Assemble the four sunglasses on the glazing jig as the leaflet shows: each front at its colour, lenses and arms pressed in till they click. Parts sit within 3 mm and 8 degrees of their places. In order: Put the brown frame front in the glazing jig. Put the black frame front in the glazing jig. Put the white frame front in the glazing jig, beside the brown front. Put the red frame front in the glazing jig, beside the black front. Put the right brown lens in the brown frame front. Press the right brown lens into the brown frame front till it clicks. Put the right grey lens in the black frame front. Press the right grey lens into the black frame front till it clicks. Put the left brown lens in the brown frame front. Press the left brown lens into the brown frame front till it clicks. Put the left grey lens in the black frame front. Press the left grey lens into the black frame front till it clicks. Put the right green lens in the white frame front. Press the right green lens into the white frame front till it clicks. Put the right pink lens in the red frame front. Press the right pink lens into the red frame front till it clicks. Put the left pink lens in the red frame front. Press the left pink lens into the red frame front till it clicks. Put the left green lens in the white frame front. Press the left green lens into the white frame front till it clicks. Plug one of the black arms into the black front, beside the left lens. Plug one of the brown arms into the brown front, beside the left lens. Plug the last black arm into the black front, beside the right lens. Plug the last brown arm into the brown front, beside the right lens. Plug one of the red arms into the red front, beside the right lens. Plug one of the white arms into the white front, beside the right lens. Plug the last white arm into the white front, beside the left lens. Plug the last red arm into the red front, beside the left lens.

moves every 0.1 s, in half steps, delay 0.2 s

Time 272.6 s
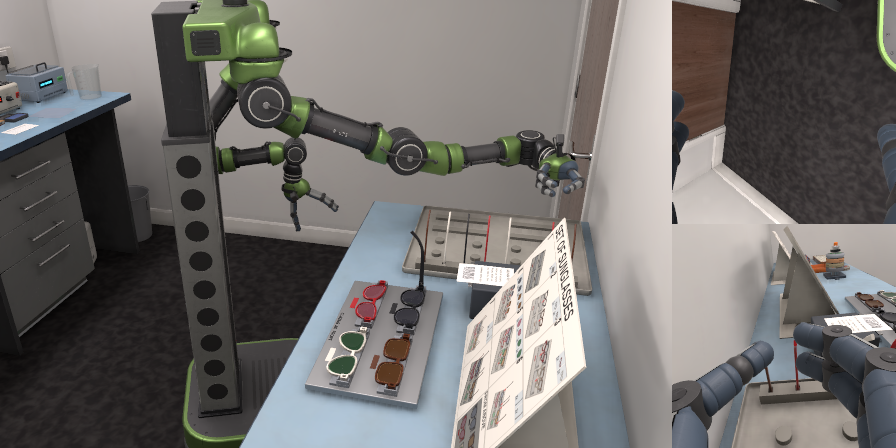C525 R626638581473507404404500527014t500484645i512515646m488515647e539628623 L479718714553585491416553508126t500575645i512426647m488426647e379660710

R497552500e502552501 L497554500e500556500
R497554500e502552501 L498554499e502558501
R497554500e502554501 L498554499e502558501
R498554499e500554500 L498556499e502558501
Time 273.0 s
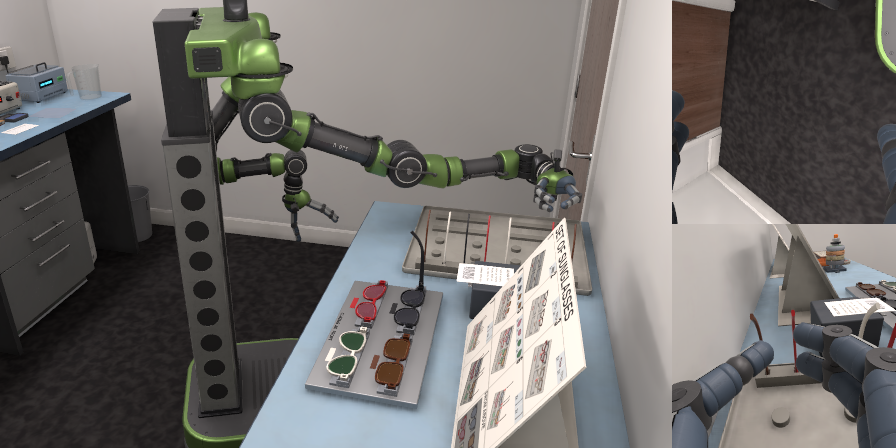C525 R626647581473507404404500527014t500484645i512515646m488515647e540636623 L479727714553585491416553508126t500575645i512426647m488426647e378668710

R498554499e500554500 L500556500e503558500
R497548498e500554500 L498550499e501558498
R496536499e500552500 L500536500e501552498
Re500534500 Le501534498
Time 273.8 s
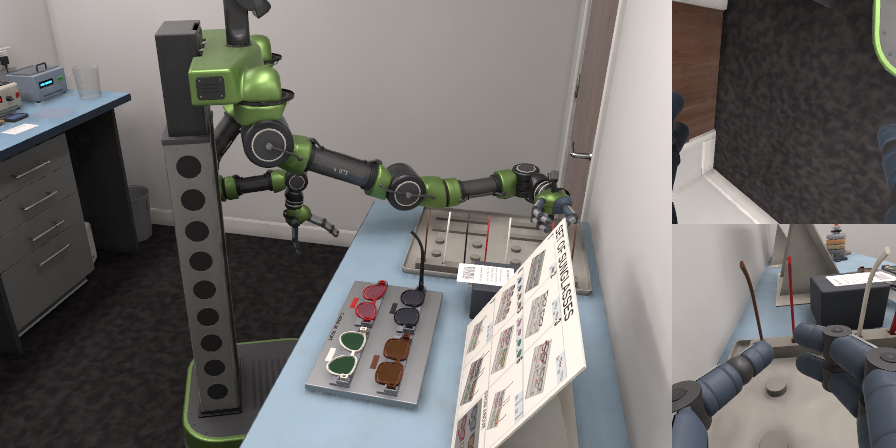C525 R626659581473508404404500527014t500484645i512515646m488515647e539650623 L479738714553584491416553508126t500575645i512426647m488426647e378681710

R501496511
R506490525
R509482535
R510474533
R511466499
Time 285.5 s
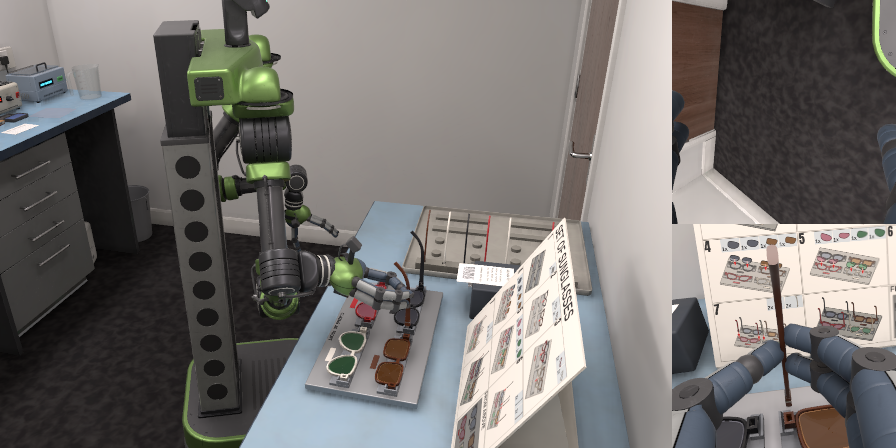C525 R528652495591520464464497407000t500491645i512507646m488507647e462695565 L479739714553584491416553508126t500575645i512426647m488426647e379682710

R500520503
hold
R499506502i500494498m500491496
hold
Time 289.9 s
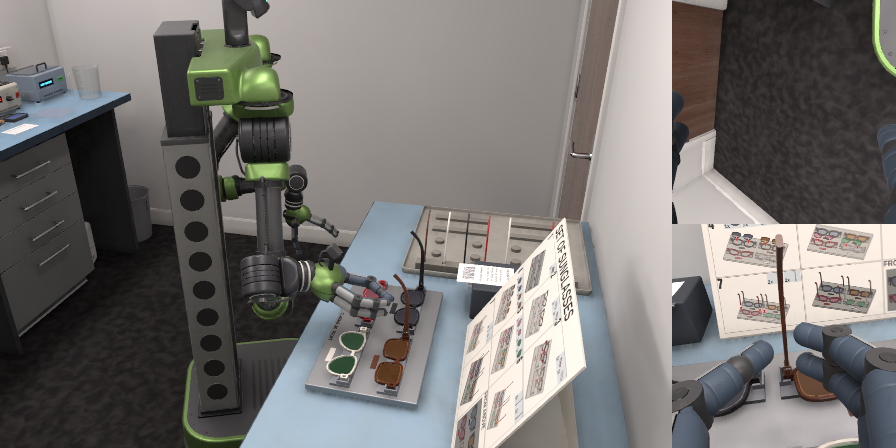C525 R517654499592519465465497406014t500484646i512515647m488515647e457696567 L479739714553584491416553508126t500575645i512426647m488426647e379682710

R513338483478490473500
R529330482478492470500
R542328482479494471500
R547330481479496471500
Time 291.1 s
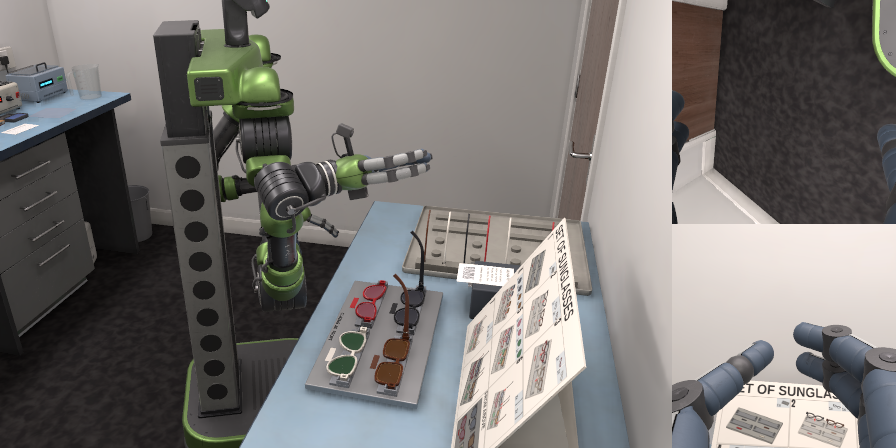C525 R535576491592469475468482407014t500484646i512515647m488515647e472663530 L479739714553584491416553508126t500575645i512426647m488426647e379682710

R587346501488508466500
R592346505490510464500
R594348509492512464500
R597350514494514465500
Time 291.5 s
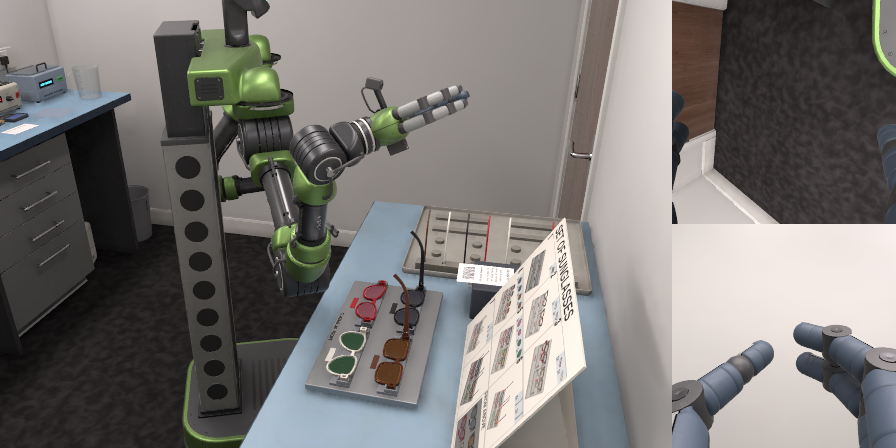C525 R549551490583451475462482409014t500484646i512515647m488515647e484649526 L479739714553584491416553508126t500575645i512426647m488426647e379682710

R599354518495516464500
R603356524495518464500
R608362530499520462500
R614366539502522461500
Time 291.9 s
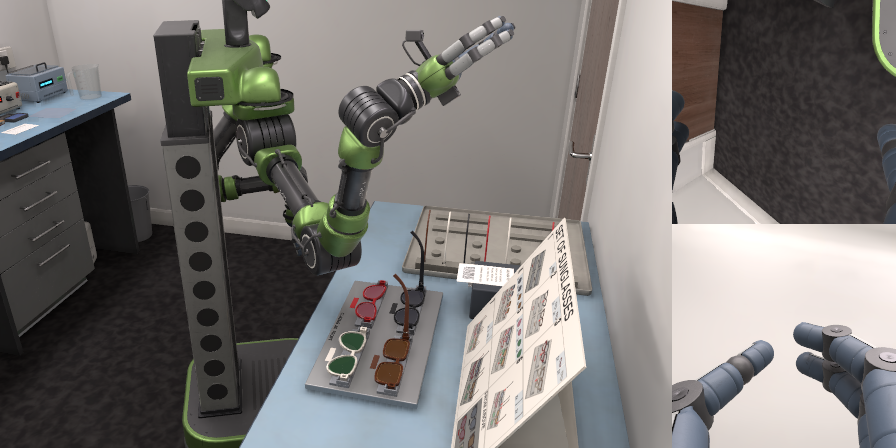C525 R564527491570435471452487413014t500484646i512515647m488515647e500635527 L479739714553584491416553508126t500575645i512426647m488426647e379682710

R620378554506526459500
R625392571511530456500
R629418592517536452500
R626450615523540450500
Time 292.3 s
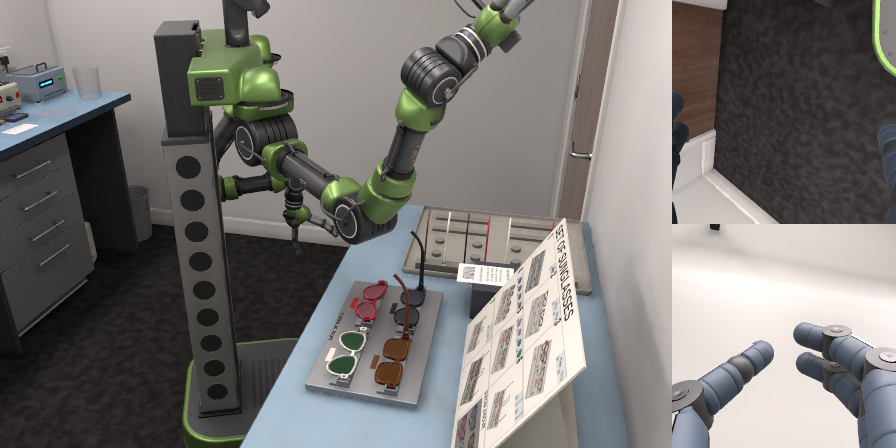C525 R582505497551422463441500419014t500484646i512515647m488515647e519622537 L479739714553585491416553508126t500575645i512426647m488426647e379682710

R617488633530542455500
R601526648535542458500
R580554655537540465500
R564576656538538474500
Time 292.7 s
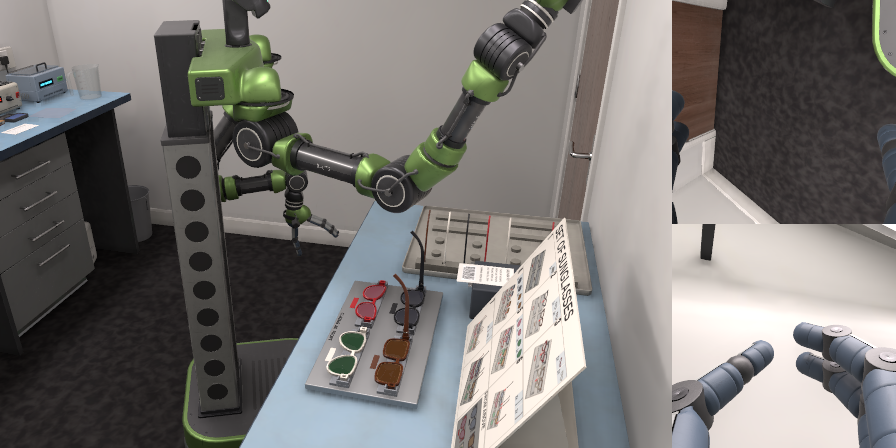C525 R602497513520419445429526435014t500484646i512515647m488515647e538618561 L479739714553585491416553508126t500575645i512426647m488426647e379682710

R550590652537534481500
R539598649537528488500
R529604646535524494500
R523610641532520497500
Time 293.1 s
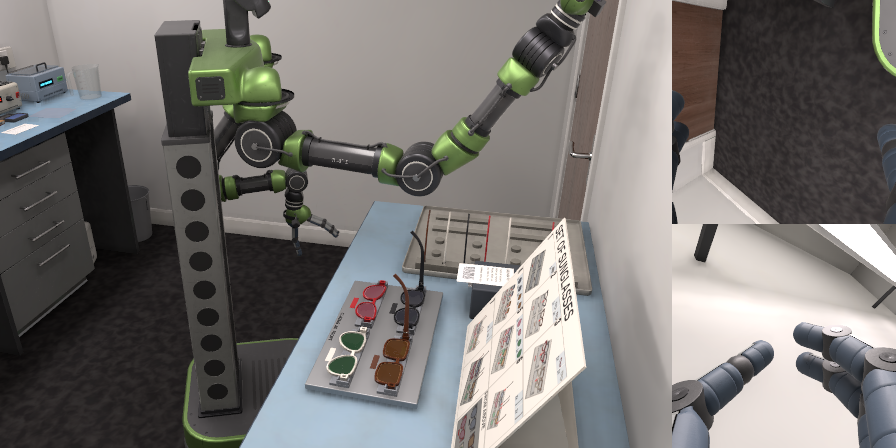C525 R612509537495430428423548458014t500484646i512515647m488515647e547622586 L479739714553585491416553508126t500575645i512426647m488426647e379681710

R517612639530518500500
R512616635528516504500
R506618633528514506500
R501620630527512508500
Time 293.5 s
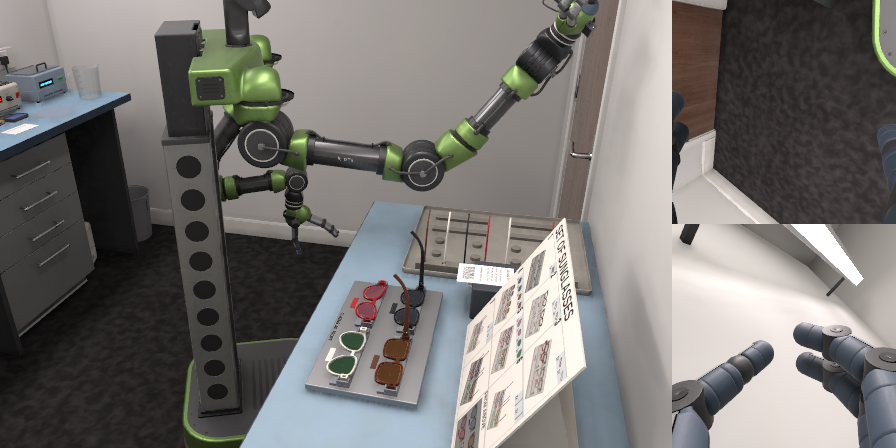C525 R617527559486444418420555476014t500484646i512515647m488515647e548629605 L479739714553585491416553508126t500575645i512426647m488426647e378681710

R498620630527510511500
R495620628526508512500
R494622626525506514500
R492624625525504514500
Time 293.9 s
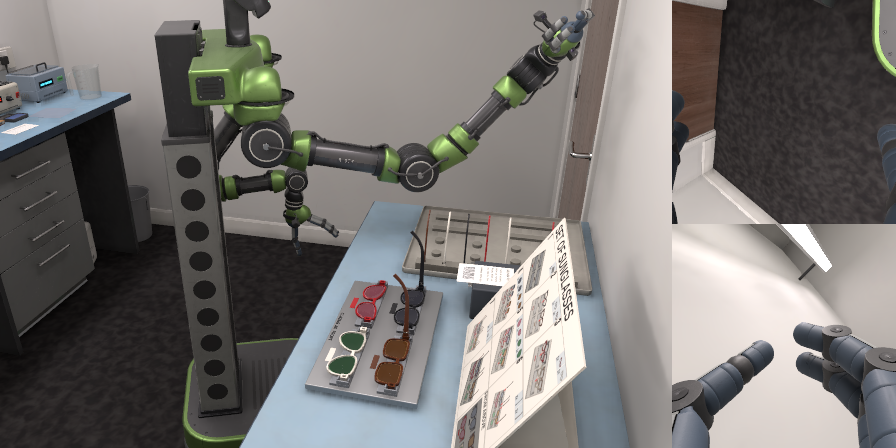C525 R617547580484456412416553489014t500484646i512515647m488515647e545636620 L479739714553585491416553508126t500575645i512426647m488426647e378681710

R488624624525502517500
R486624623525500517500
R482624622524498518500
R480626621524498521500
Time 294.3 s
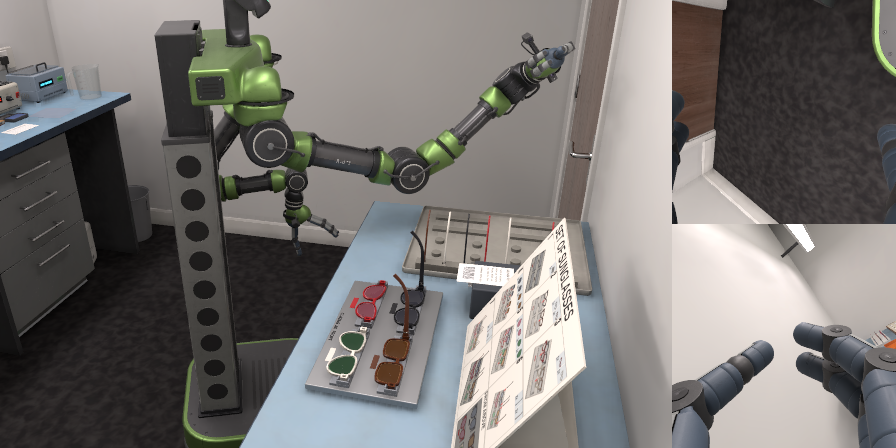C525 R617567600485466407412547497014t500484646i512515647m488515647e540643633 L479739714553585491416553508126t500575645i512426647m488426647e378681710

R479628620523496523500
R477626619523494523500
R475626617523492523500
R473626618523490523500
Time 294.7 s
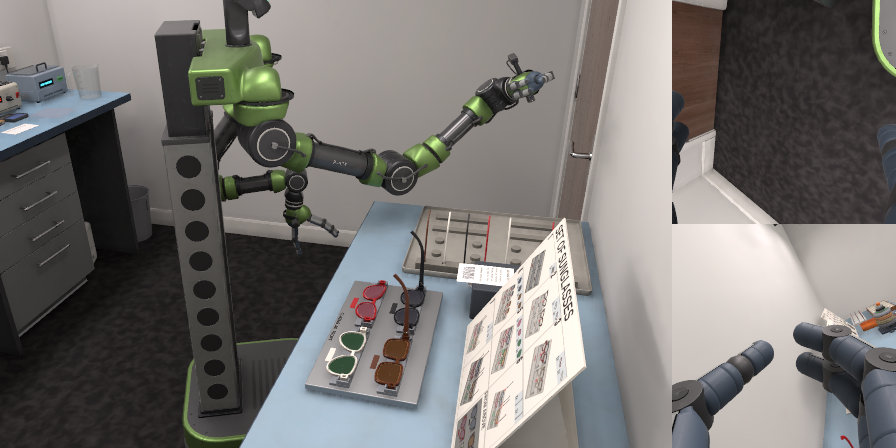C525 R614588619491477403407536500014t500484646i512515647m488515647e533649643 L479739714553585491416553508126t500575645i512426647m488426647e378681710

R471628616522490524500
R468626617520488526500
R467626616522486527500
R463626613522484527500
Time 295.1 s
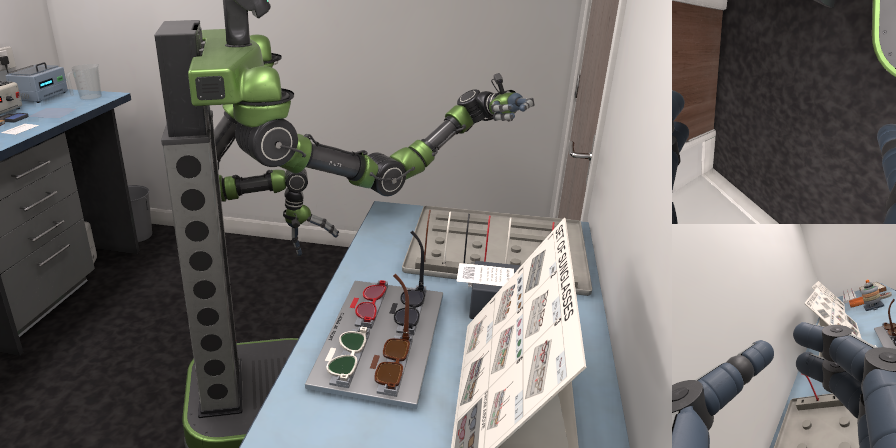C525 R610609639498488401403524499014t500484646i512515647m488515647e526653652 L479739714553585491416553508126t500575645i512426647m488426647e379681710

R465618604520484526500
R466606593517484523500
R470590578514486521500
R474576566514488518500
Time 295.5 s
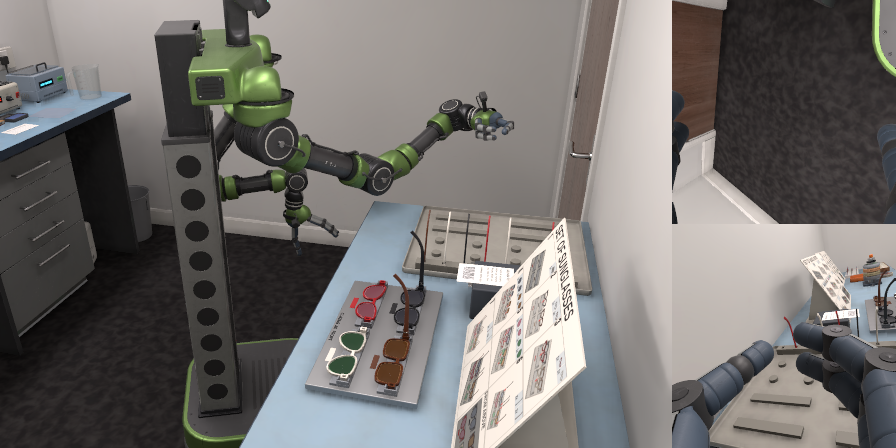C525 R605629657508499400401510492014t500484646i512515647m488515647e519656659 L479739714553585491416553508126t500575645i512426647m488426647e379681710

R481556548510492513500
R486534527507494508500
hold
hold
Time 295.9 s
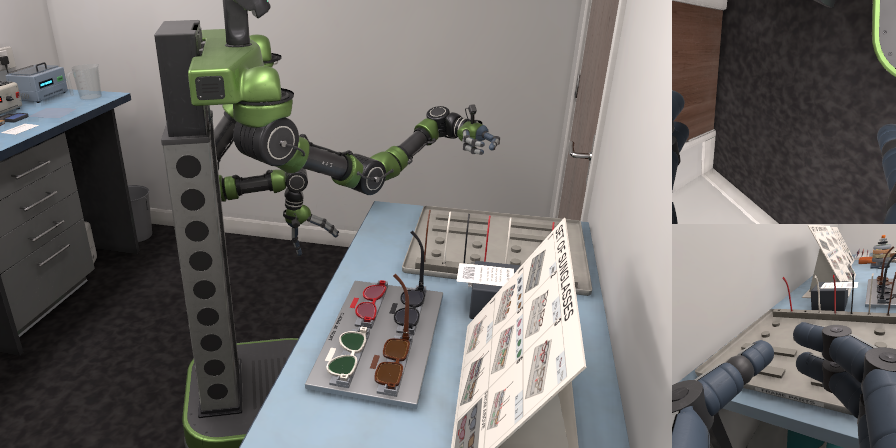C525 R602641667514506401401501486014t500484646i512515647m488515647e515657663 L479739714553585491416553508126t500575645i512426647m488426647e379681710

hold
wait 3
R499498494
R498498493
hold
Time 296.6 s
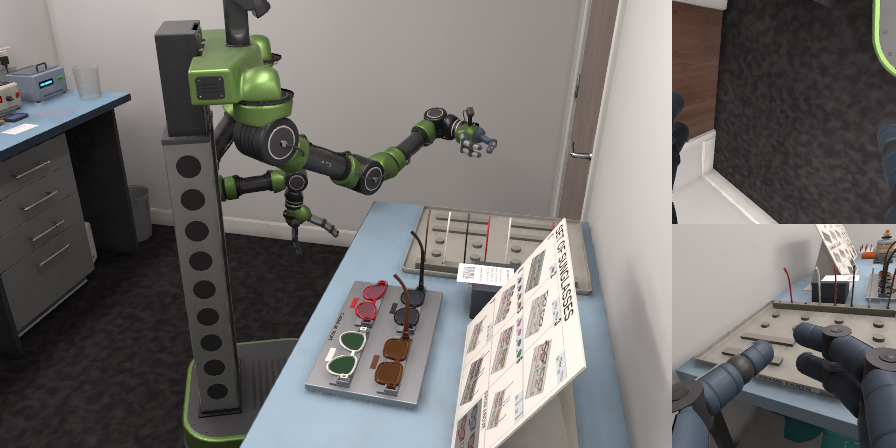C525 R602643668515507401401500485014t500484646i512515647m488515647e515657663 L479739714553584491416553508126t500575645i512426647m488426647e379681710

hold
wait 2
R498492499 L498494499
R498480499e502480501 L498480499e500484500
R497464498e502462501 L498464499e500466500
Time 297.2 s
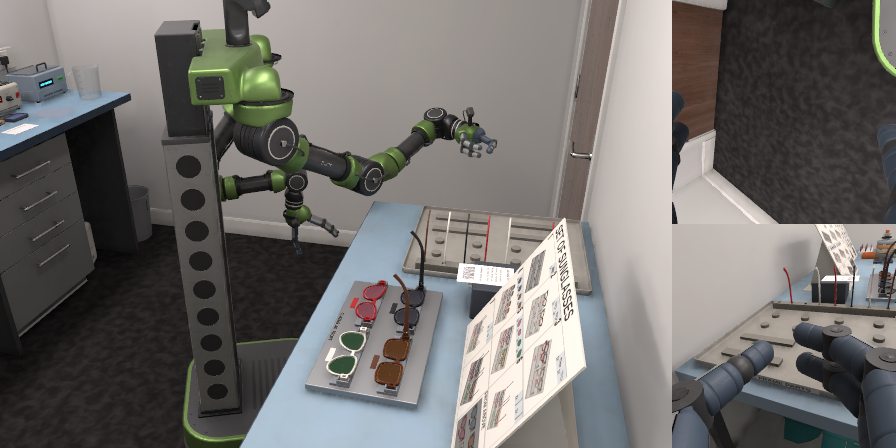C525 R601643668515507401401500485014t500484646i512515647m488515647e514658662 L479739714553585491416553508126t500575645i512426647m488426647e379681710

R498446496e502448501 L498446499e500450500
R498432496e502440501 L498432499e502446501
R498432496e502440501 L500432497e502446501
R498436499e502440501 L500438497e502446501
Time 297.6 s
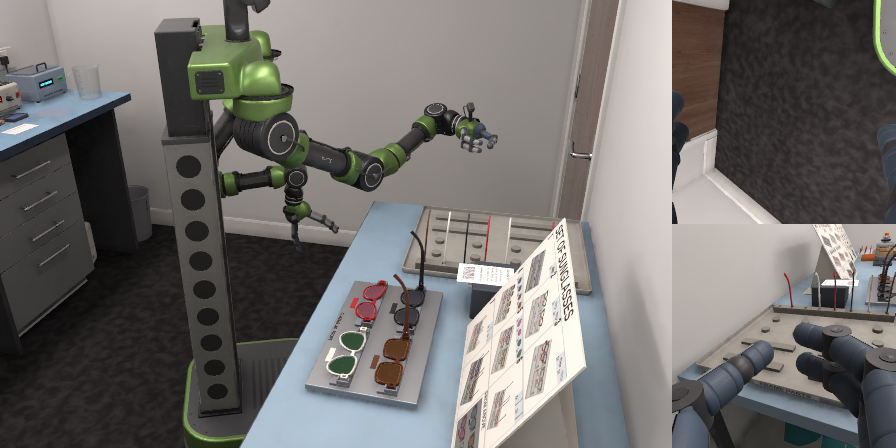C525 R601637668515507401401500485014t500484646i512515647m488515647e515651662 L479733714553585491416553508126t500575645i512426647m488426647e378675710

R498440499e502442501 L500442497e500446500
R498442499e502442501 L498444499e501446498
R497446498e500444500 L498446499e501446498
R498444496e500444500 L498444499e501444498
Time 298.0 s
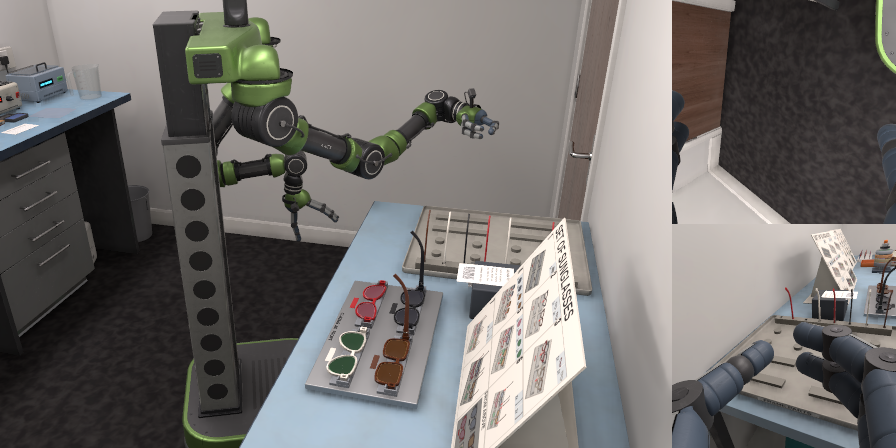C525 R602626668515507401401500485014t500484646i512515647m488515647e515642663 L479723714553584491416553508126t500575645i512426647m488426647e379666710

R498444496e500442500 L498444499e500444500
R498446496e500442500 L498446499e500444500
R497456498e498446499 L498456499e500444500
R497472498 L498472499
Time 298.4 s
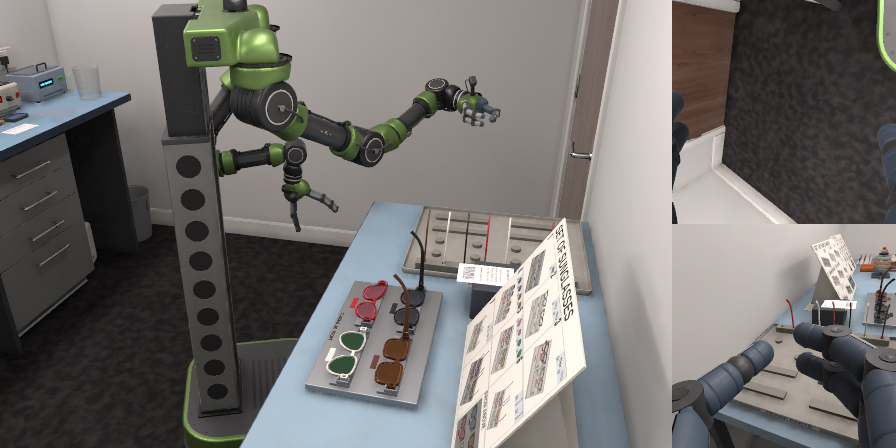C525 R602618668515507401401500485014t500484646i512515647m488515647e515633662 L479714714553584491416553508126t500575645i512426647m488426647e379657710

hold
hold
hold
hold
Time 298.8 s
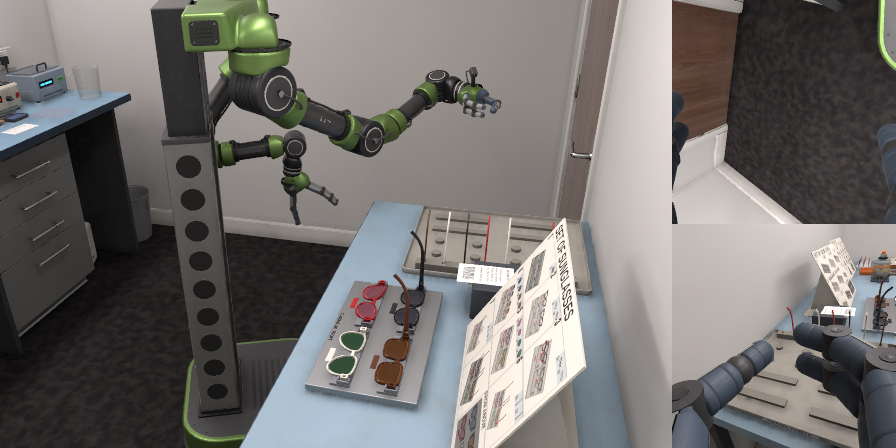C525 R601613668515507401401500485014t500484646i512515647m488515647e514629662 L479709714553585491416553508126t500575645i512426647m488426647e379652710

B499502493
B497505480
B495510464
B494514451
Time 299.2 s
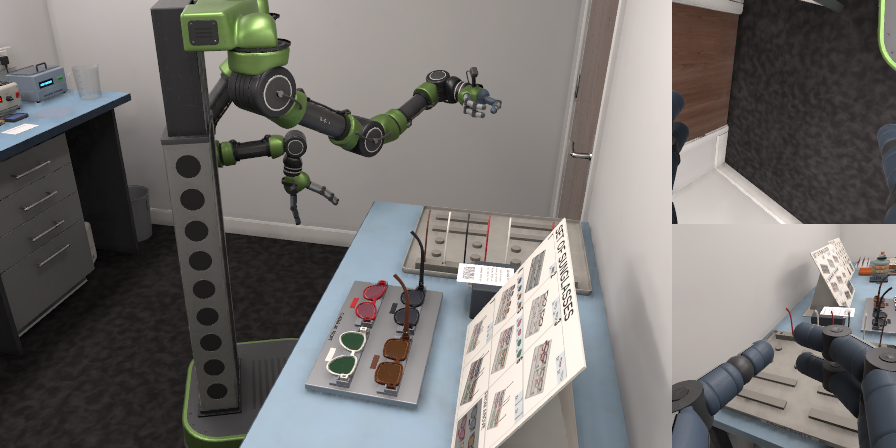C525 R601613664513507401401500487014t500484646i512515647m488515647e514629661 L480709714552585490416553510126t500575645i512426647m488426647e379652712

B493517440
B492519433
B491520430
B492519432
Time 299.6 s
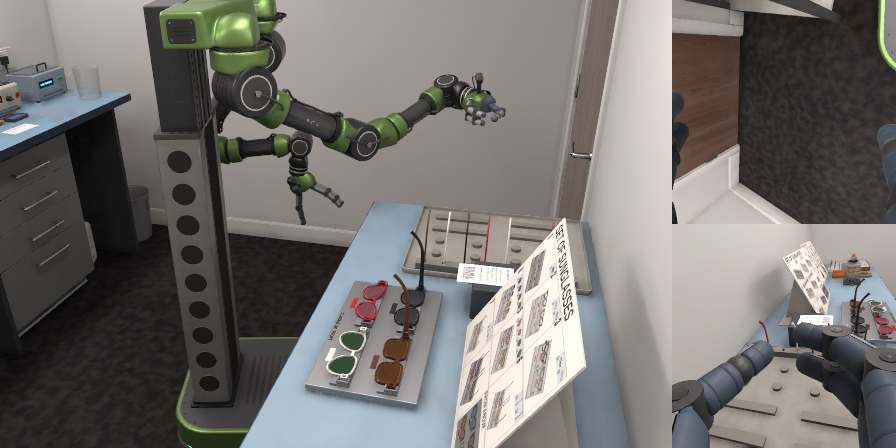C525 R596613641496507400400500504014t500484646i512515647m488515647e509629653 L485709711550584481419553524126t500575645i512426647m488426647e385652726

B493517438
B494514449
B495510463
B497505479
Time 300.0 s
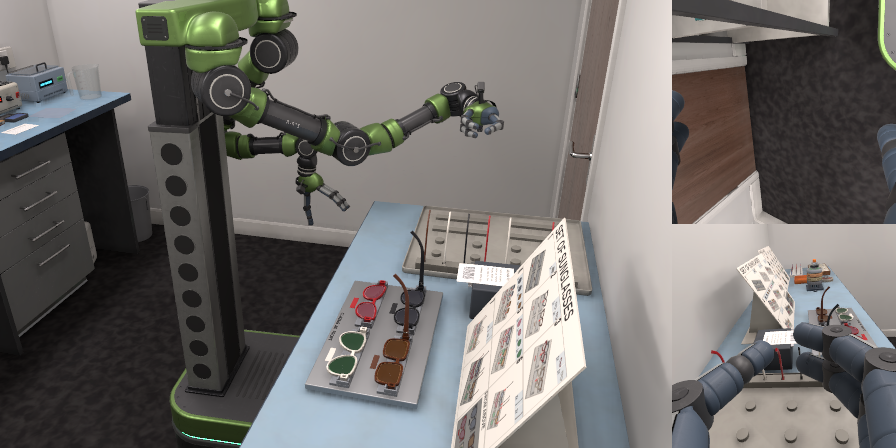C525 R586613618477507403403500523014t500484646i512515647m488515647e503629645 L490709707546585472425553539126t500575645i512426647m488426647e395652740

L497498498
hold
hold
hold
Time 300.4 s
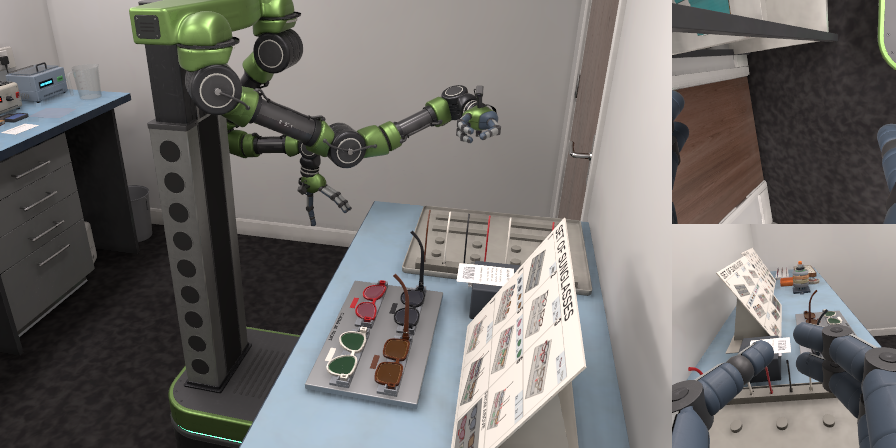C525 R583613613474507404404500526014t500484646i512515647m488515647e502629643 L490709705544585470426553541126t500575645i512426647m488426647e397652742

hold
hold
hold
hold
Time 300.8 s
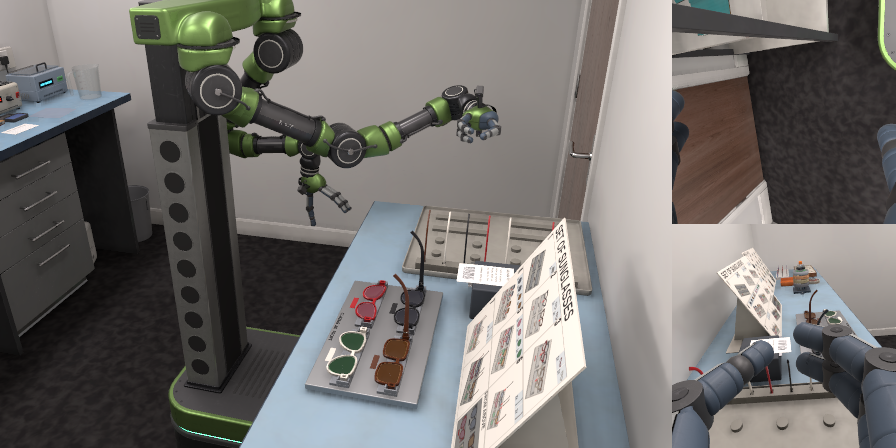C525 R583613613474507404403500526014t500484646i512515647m488515647e502629643 L490709705545584470426553541126t500575645i512426647m488426647e397652742

R500494513
R505490526
R508494536
R507510530
R498546499
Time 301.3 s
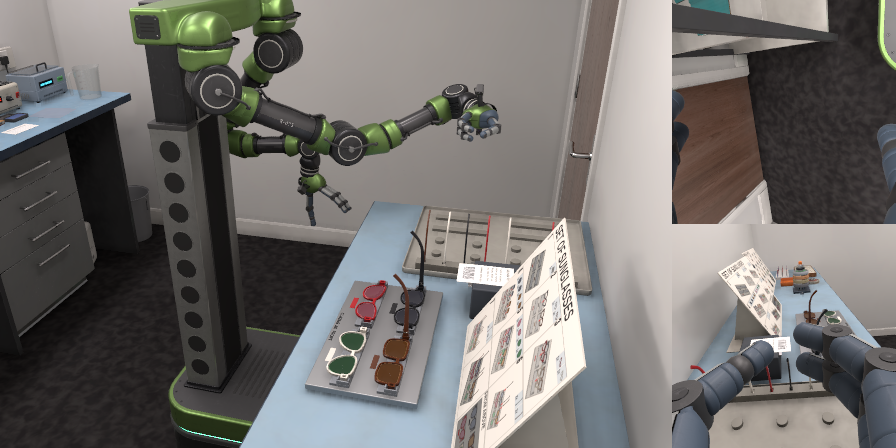C525 R584612617474507404404500526014t500484646i512515647m488515647e503626645 L490709705545585470426553541126t500575645i512426647m488426647e397652742

R489584461
R481614427
R476630406
R472634398
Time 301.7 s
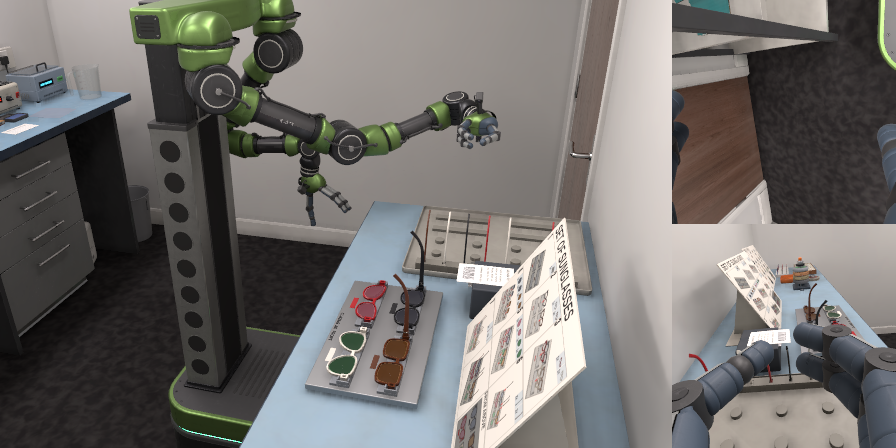C525 R584623614474507404404500526014t500484646i512515647m488515647e501630643 L490709705544585470426553541126t500575645i512426647m488426647e397652742

R472634392
R470632388
R468626384
R466616383
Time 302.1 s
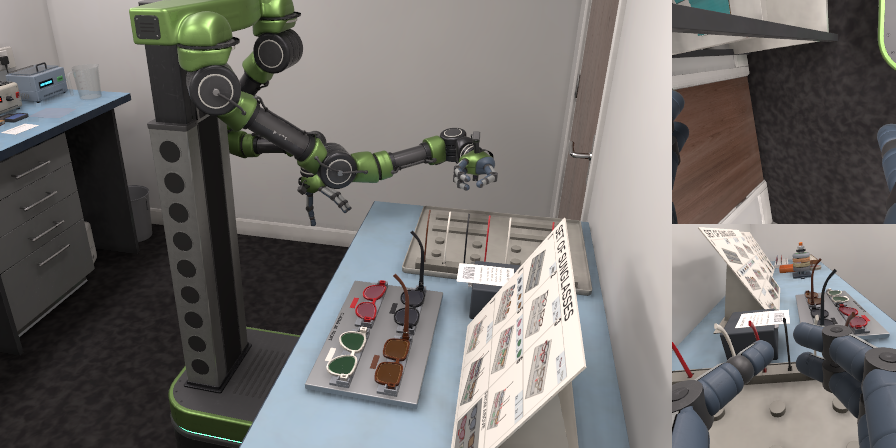C525 R580645597474507404404500526014t500484646i512515647m488515647e494643634 L490709705545584470426553541126t500575645i512426647m488426647e397652742

R468598387
R472568405
R478536427
R486514456501500498500
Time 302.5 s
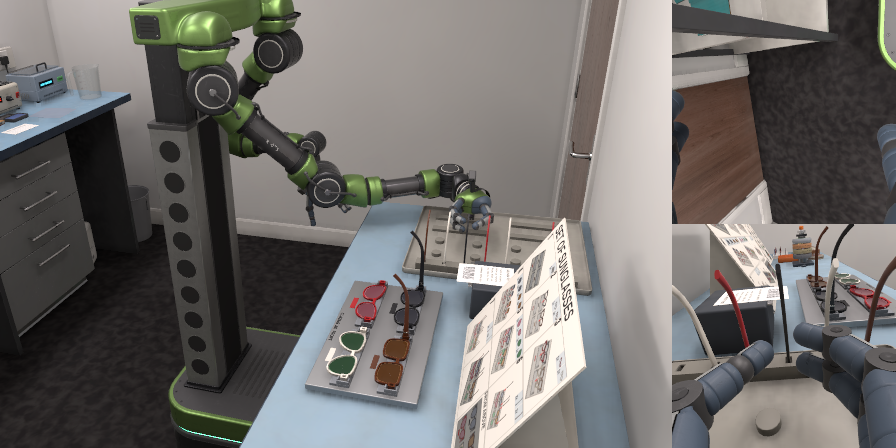C525 R575662579474507404404500527014t500484646i512515647m488515647e488651625 L490709705545585470426553541126t500575645i512426647m488426647e397652742

hold
hold
hold
hold
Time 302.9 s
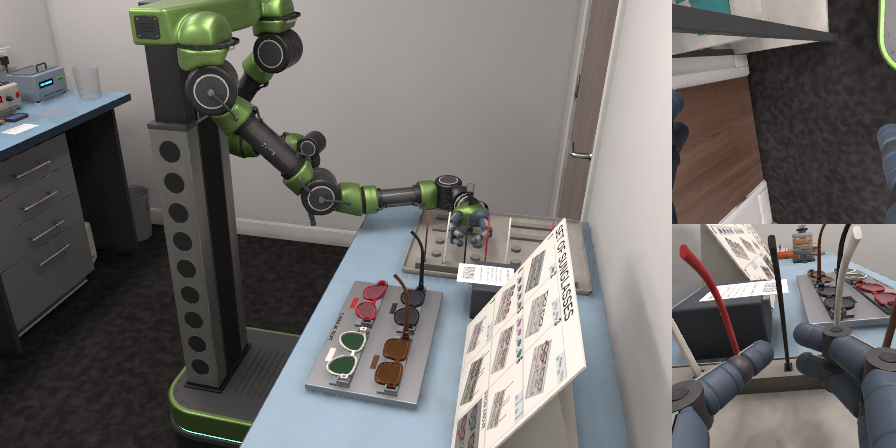C525 R574664574474508404404500527014t500484646i512515647m488515647e486653623 L490709705545585470426553541126t500575645i512426647m488426647e397652742

R494498488502498501500
R490498477502496501500
R486496466500496503500
R485496463500496503500
R487496467
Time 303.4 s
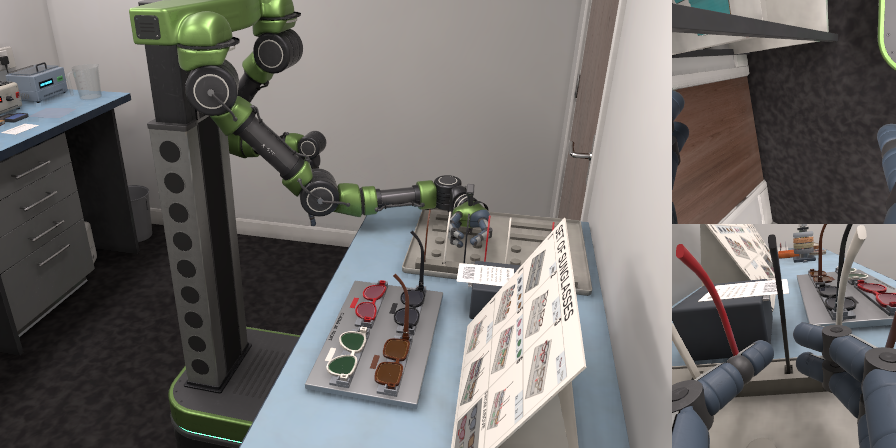C525 R573664572475508404403500525014t500484646i512515647m488515647e484654621 L490709705544585470426553541126t500575645i512426647m488426647e397652742

R489498471500498500500
hold
R496498489
hold
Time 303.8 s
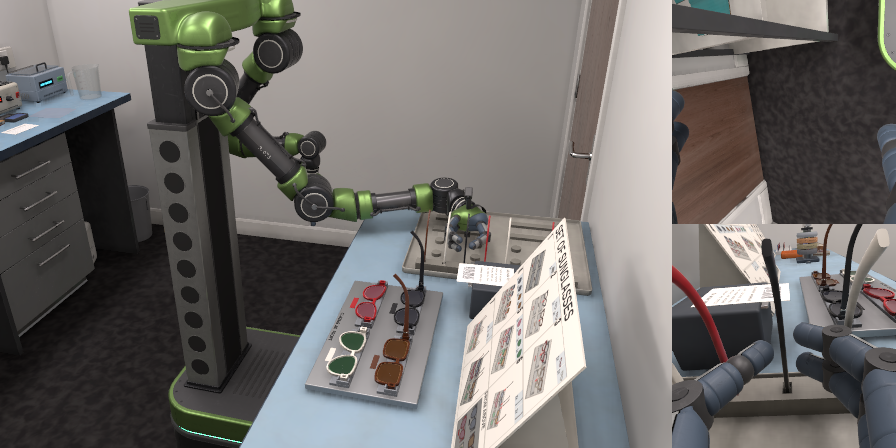C525 R571663567476508403403499524014t500484646i512515647m488515647e481656619 L490709705545585470426553541126t500575645i512426647m488426647e397652742

hold
hold
Rt500505500i500496500m500496500
Rt500506500i500495500m500495500
Rt500506500i500495500m500495500
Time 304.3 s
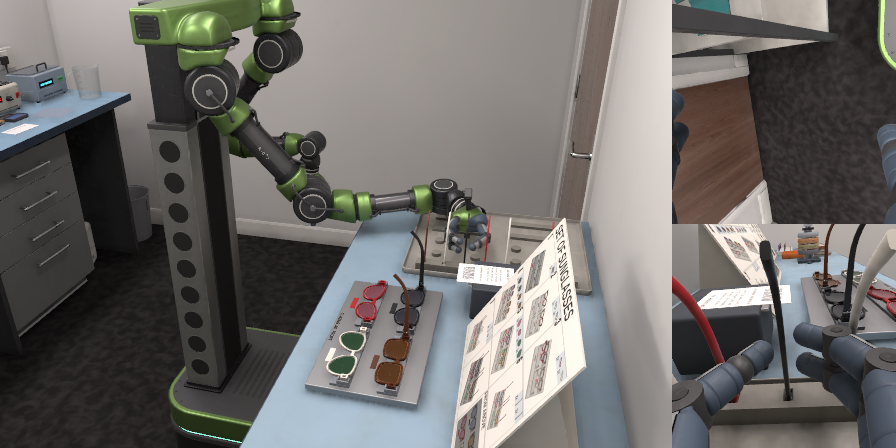C525 R571663566476508403403499524014t500484646i512515647m488515647e481657619 L490709705545585470426553541126t500575645i512426647m488426647e397652742

Rt500506500i500495500m500495500
Rt500506500i500495500m500495500
Rt500501500i500497500m500494500
Rt500504498i500497499m500497499
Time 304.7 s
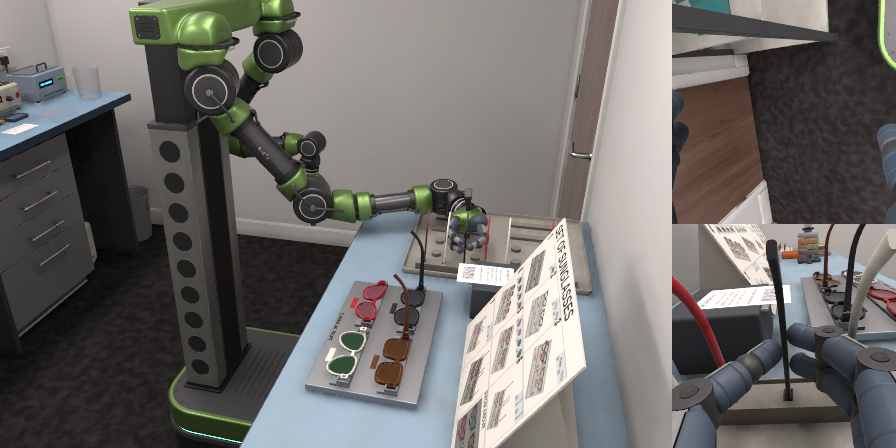C525 R571663566476508403403499524002t500491646i512510647m488510647e481657619 L490709705545585470426553541126t500575645i512426647m488426647e397652742

Rt500508496i500495497m500495497
Rt500512494i500493496m500493496
Ri500492496
hold
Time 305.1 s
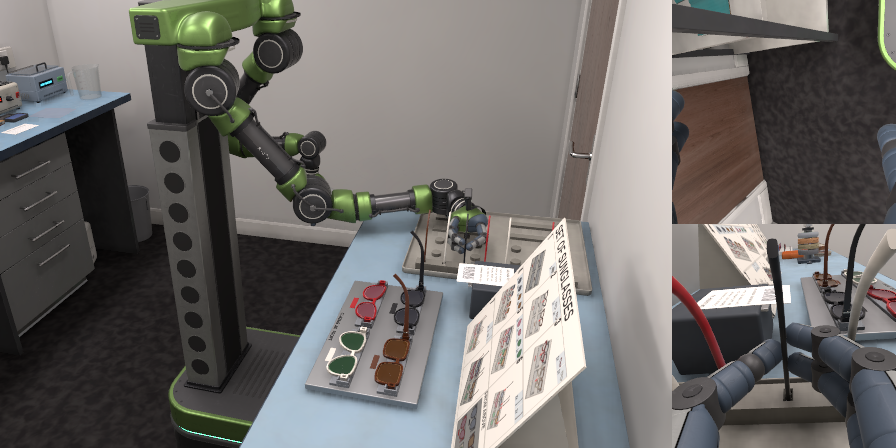C525 R571663566476508403403499524000t500492646i512509647m488509647e481657619 L490709705545585470426553541126t500575645i512426647m488426647e397652742

R499490502
R498480503t500509496
R499470504
R499462504
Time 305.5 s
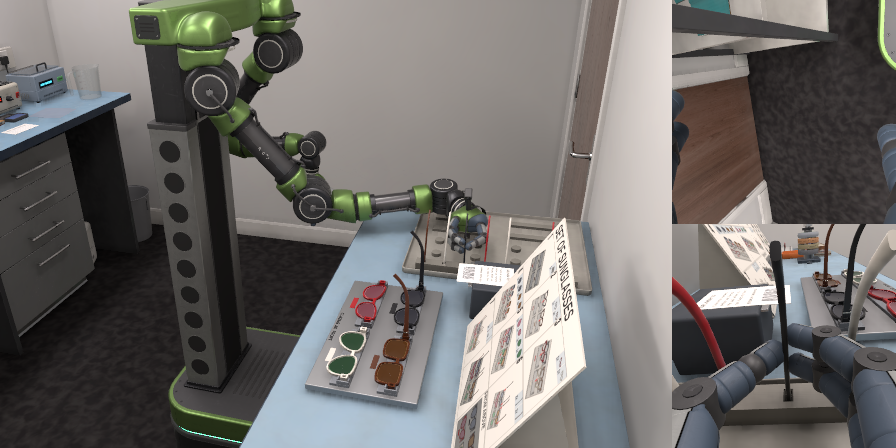C525 R571662566476508403403499524000t500493645i512509646m488509647e481657619 L490709705545585470426553541126t500575645i512426647m488426647e397652742

R499460504
R499460504
R498470503
hold
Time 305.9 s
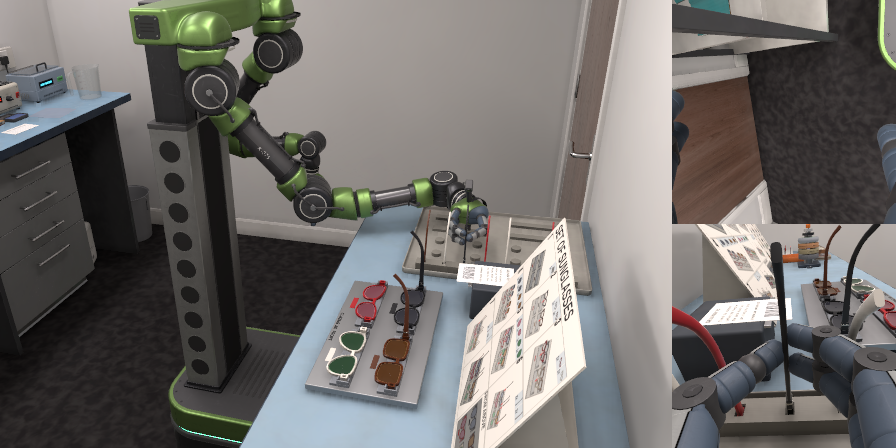C525 R571656566476508403403499524000t500493645i512509646m488509647e482656620 L490709705545585470426553541126t500575645i512426647m488426647e397652742

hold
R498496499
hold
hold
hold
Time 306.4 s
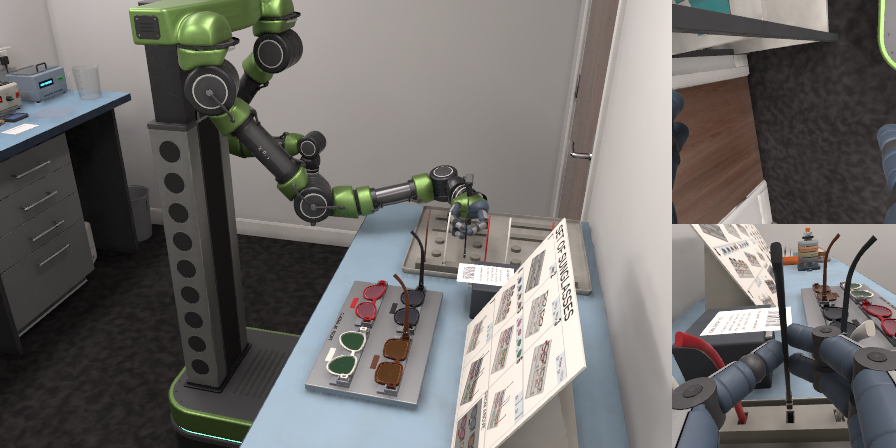C525 R571654567476508403403499524000t500493645i512509646m488509647e482656620 L490709705545585470426553541126t500575645i512426647m488426647e397652742

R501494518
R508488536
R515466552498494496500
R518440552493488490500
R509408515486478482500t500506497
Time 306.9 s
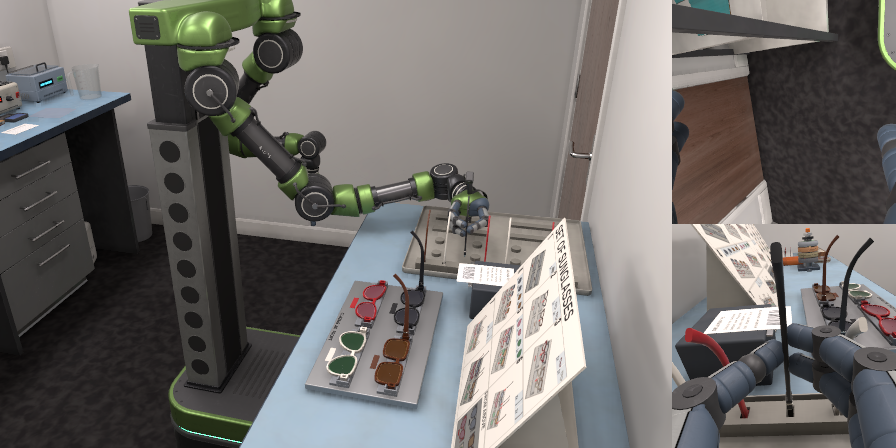C525 R573653571477508403403499523000t500497644i512505645m488506645e483655621 L490709705545585470426553541126t500575645i512426647m488426647e397652742

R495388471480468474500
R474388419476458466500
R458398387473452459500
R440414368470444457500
